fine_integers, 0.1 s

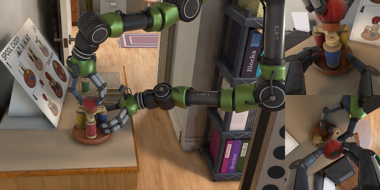R 551 275 1111, -25 9 -96, -96 10 26, 45, tips 0 -31 144, 12 30 146, -12 32 146. L 525 254 1019, 70 63 -32, 64 -76 -11, 68, tips 0 43 145, 12 -42 146, -12 -42 147. Base. Camera 266 1151 1629, 12 -87 -47, -99 -16 5
55107,27452,111121,19953,-22308,-3497,4495,0,-3071,14444,1152,3021,14632,-1151,3246,14642,52458,25445,101889,-21162,-6687,-14533,6798,0,4317,14542,1152,-4162,14649,-1151,-4220,14658,0,0,0

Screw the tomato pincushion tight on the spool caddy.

55224,27400,111076,12589,-27836,-4559,3045,0,-1293,13950,1151,1679,14272,-1151,1739,14288,52280,25640,100593,-21328,-6710,-14207,7029,0,4734,14630,1151,-4141,14626,-1152,-3639,14660,0,-1,-1
